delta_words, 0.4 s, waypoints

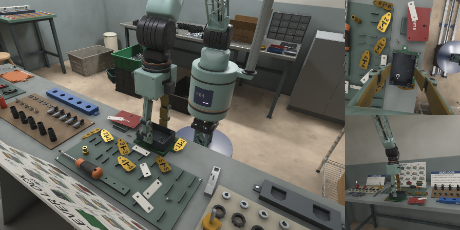R -37 478 606, 0 100 0, 53 0 85, 83. Base. Camera 1386, 3 56 83, 100 -5 0

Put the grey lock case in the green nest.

R down 7 away 1 close 10 B500501500
